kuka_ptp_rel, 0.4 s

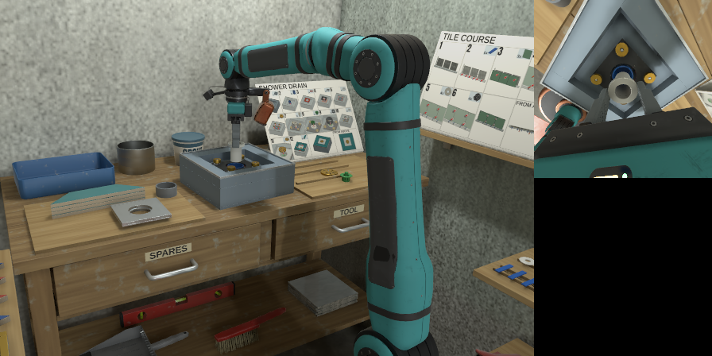R joints -3 6 94 0 80 123, 718 31 147, 0 0 -100, 86 -51 0, 49. Camera -466 682 517, 79 -51 -34, -53 -85 3

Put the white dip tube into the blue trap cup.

PTP_REL {A1 0.01, A2 0.12, A3 1.59, A4 0.00, A5 -1.72, A6 -0.01}
GRIP(38.7)
